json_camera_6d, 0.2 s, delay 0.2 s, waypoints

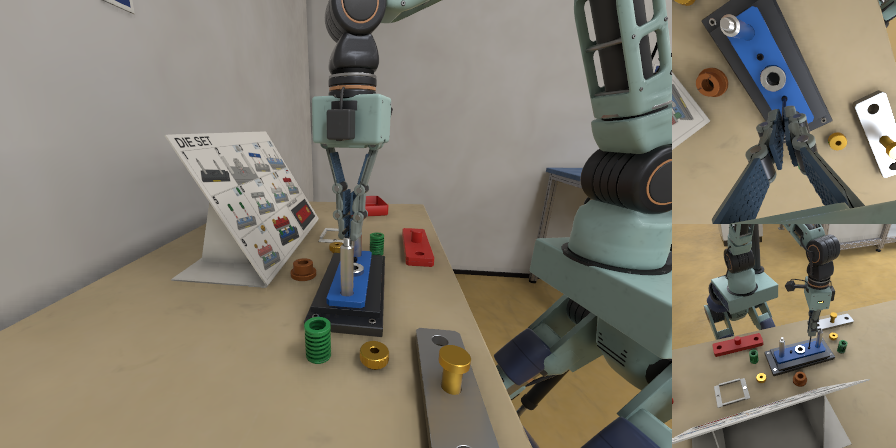R 22 3 459, 0 95 30, 92 12 -37, 4. Base. Camera 272, -1 -95 -30
{"arm": {"position": [0.022, 0.003, 0.459], "rotation": [0.388, -0.277, 0.879, 0.922, 0.117, -0.370], "gripper": 0.004}, "base": [0.000, 0.000, 0.000]}

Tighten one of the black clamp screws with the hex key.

{"arm": {"position": [0.022, -0.002, 0.457], "rotation": [0.215, -0.298, 0.930, 0.977, 0.053, -0.209], "gripper": 0.000}, "base": [0.000, 0.000, 0.000]}
